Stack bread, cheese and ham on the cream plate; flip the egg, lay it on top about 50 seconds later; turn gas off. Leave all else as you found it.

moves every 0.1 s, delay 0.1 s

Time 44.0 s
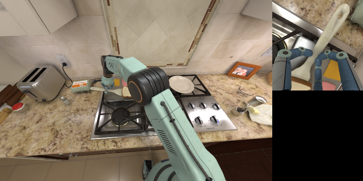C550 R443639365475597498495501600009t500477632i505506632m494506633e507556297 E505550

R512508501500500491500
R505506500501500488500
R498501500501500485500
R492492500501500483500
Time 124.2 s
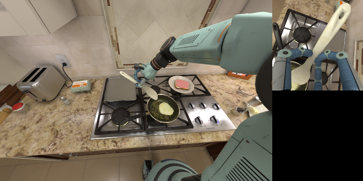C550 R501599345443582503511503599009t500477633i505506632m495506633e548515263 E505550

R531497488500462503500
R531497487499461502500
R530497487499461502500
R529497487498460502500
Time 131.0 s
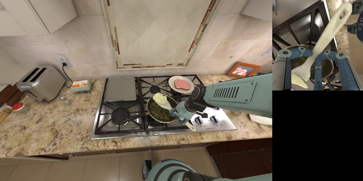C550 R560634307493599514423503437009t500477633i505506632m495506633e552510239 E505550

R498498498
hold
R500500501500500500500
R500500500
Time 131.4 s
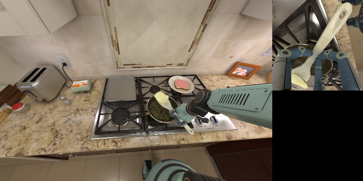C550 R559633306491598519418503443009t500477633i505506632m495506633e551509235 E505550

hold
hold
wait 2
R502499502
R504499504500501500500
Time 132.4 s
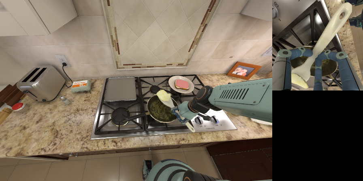C550 R563633310491598518416503446009t500477633i505506632m495506633e552510238 E505550

R524499523501505500500
R526498525500506500500
R526498526500506500500
R527499526501506500500
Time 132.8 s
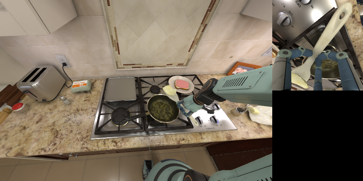C550 R574632320493598519412502453009t500477633i505506632m495506633e555511247 E505550

R527500526501505500500
R526501526500505499500
R527502527500505499500
R527504527501505500500
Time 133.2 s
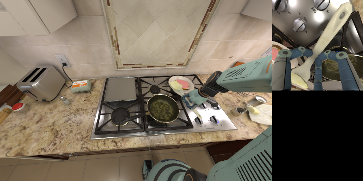C550 R586633331494598519408502460009t500477633i505506632m495506633e560514258 E505550

R527505527500505500500
R528506527500504499500
R527506527500504499500
R525506525500504499500
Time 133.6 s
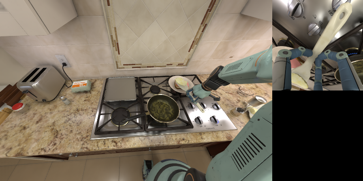C550 R598635343496598519406502466009t500477633i505506632m495506633e567520269 E505550

R519507519498503499500
R513508512495502498500
R506506505493501497500
R501503501490500496500
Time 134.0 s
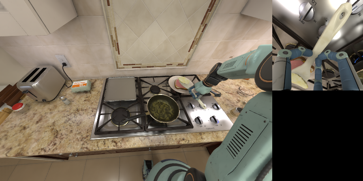C550 R605638350498599513405502470009t500477633i505506632m495506633e572526278 E505550

R499497500487500495500
R500490501484500494500
R500484500483500494500
R500482499484500495500
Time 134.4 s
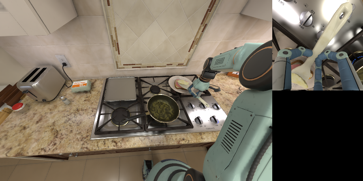C550 R606636350506599492405503470009t500477633i505506632m495506633e572530284 E505550

R502484494487500496500
R504487489489500497500
R505489486491500497500
R505490485493499497500
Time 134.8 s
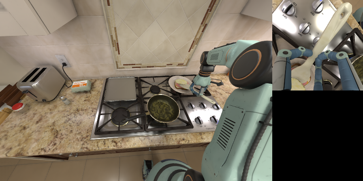C550 R607629346512596473405503469009t500477633i505506632m495506633e571533288 E505550

R505491483494499498500
R506492481495500499500
R507491479496500499500
R507488479497500499500
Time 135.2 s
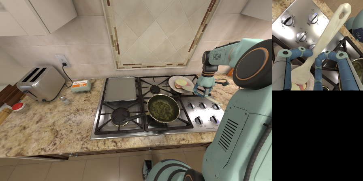C550 R610625338514593465405503469009t500477633i505506632m495506633e571532286 E505550

R507482479500500500500
R506479480502500501500
R505480483502500501500
R504485489
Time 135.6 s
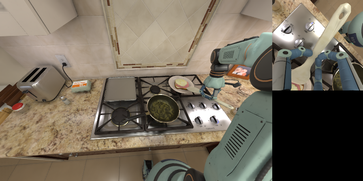C550 R612618329514593466405503468009t500477633i505506632m495506633e570526279 E505550

R502492494501500500500
R501497498
hold
hold
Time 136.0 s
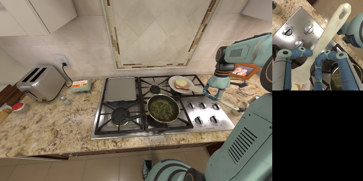C550 R613614326514593467405503469009t500477633i505506632m495506633e569523274 E505550

hold
R500499500500505500500
R500499499501512500500
R501498497502522501500
R501497496503532501500
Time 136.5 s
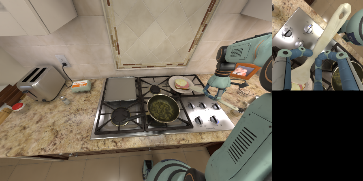C550 R613614326512594467403504476009t500477633i505506632m495506633e570523275 E505550

R502496495504540500500
R502495494504546499500
R502495494504549499500
R501495493504549498500
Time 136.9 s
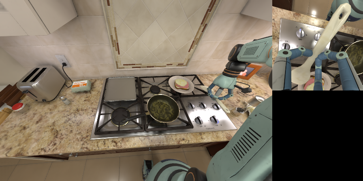C550 R613613324493595471406503533009t500477633i505506632m495506633e574523273 E505550

R501495493503549497500
R501495493503549496500
R500496494502549496500
R500495493501550495500
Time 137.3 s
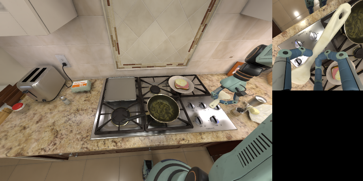C550 R613611322481597487453503588009t500477633i505506632m495506633e574520266 E505550

R500495493500548495500
R499495494500548495500
R500496494499549495500
R500496493498550495500
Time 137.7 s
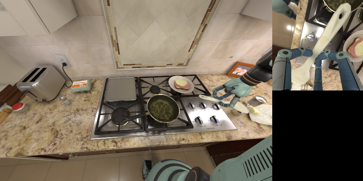C550 R613609319484599502524502597009t500477633i505506632m495506633e569516258 E505550

R499496494496550495500
R499495494496549496500
R500495495495548497500
R500496495495547498500
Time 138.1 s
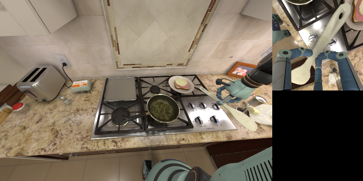C550 R614607317495600506584501554009t500477633i505506632m495506633e564513252 E505550

R500497496495543498500
R500497496496538499500
R500497497497527500500
R500498498498516500500
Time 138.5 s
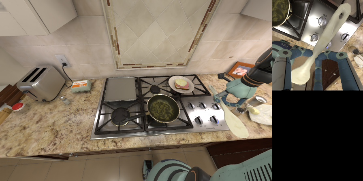C550 R614606315500600501600500493009t500477633i505506632m495506633e562512251 E505550

R500500499499507500500
R500500500
hold
hold
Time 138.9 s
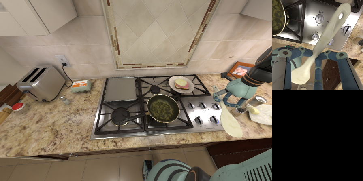C550 R614605314500600499598500478009t500477633i505506632m495506633e562512251 E505550

hold
B500498500
B501496500
B501493500
B501491500
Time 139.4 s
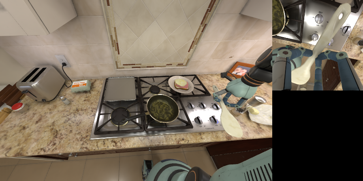C550 R614605314500600499598500478009t500477633i505506632m495506633e562512251 E505550

B501488500
B502485500
B503482500
B503480500
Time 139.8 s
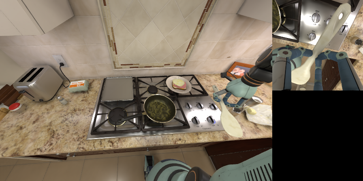C550 R614605314500600499598500478009t500477633i505506632m495506633e562512251 E505550

B503478500
B503476499
B503474499
B504472500
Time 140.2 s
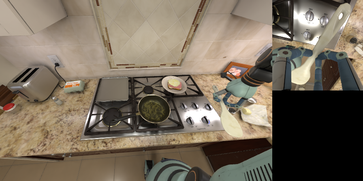C550 R614605314500600499598500478009t500477633i505506632m495506633e561512251 E505550

B504470500
B504468500
B504466500
B505465500
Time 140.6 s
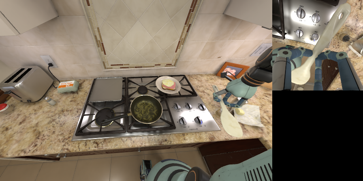C550 R614605314500600499598500478009t500477633i505506632m495506633e561512251 E505550

B505463499
B505462499
B505461500
B505461500
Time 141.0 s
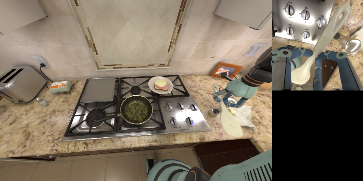C550 R614605314500600499598500478009t500477633i505506632m495506633e560512251 E505550

B505461500
B506460500
B506460500
B505460499
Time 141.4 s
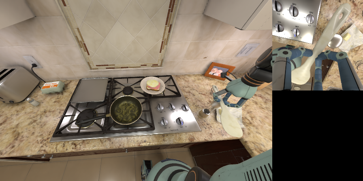C550 R614605314500600499598500478009t500477633i505506632m495506633e560512251 E505550

B505461499
B505461500
B505461500
B505462500
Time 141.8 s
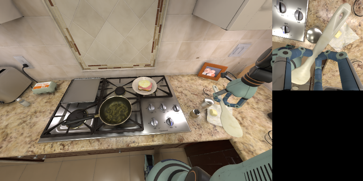C550 R614605314500600499598500478009t500477633i505506632m495506633e560512251 E505550

B505463500
B505465500
B505466499
B504468499
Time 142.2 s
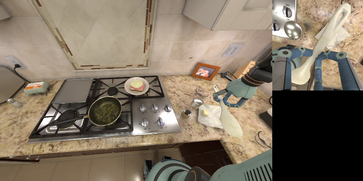C550 R614605314500600499598500478009t500477633i505506632m495506633e560512251 E505550

B504470500
B504471500
B503473500
B503475500
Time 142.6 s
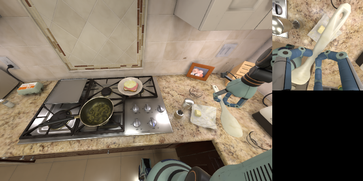C550 R614605314500600499598500478009t500477633i505506632m495506633e561512251 E505550

B503478500
B503480500
B502482500
B502485499
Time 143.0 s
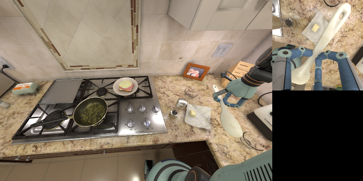C550 R614605314500600499598500478009t500477633i505506632m495506633e561512251 E505550

B502488499
B502490500
B501493500
B500496500
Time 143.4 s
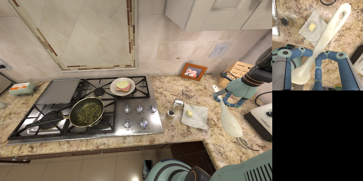C550 R614605314500600499598500478009t500477633i505506632m495506633e562512251 E505550

hold
hold
hold
hold
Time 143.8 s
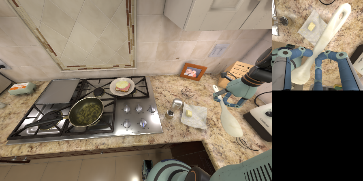C550 R614605314500600499598500478009t500477633i505506632m495506633e562512251 E505550

hold
hold
hold
R504502504
R511506508
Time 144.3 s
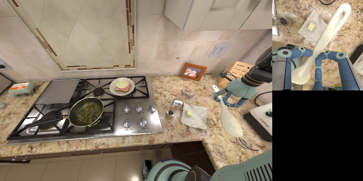C550 R614605314500600499598500478009t500477633i505506632m495506633e562512251 E505550

R520512515500499501500
R529517523
R537521529499499502500
R541524532
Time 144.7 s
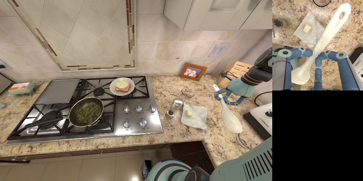C550 R622610320499600499598501479009t500477633i505506632m495506633e570516259 E505550

R541527532500499501500
R540529531501498501500
R537531529
R534534527
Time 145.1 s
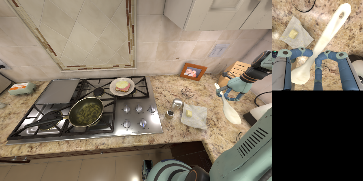C550 R639621334496600498598504481009t500477633i505506632m495506633e586529275 E505550

R531537524
R527539521
R521540516
R514539512
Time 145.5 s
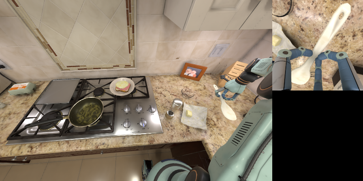C550 R653637344495600498598504481009t500477633i505506632m495506633e599546286 E505550

R508538507
R503537503500500500500
R501533500
R500527500
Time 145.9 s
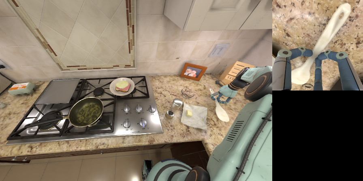C550 R657654348495600498598504481009t500477633i505506632m495506633e604557291 E505550

R500520500
R500513500
R500506500
R500503500
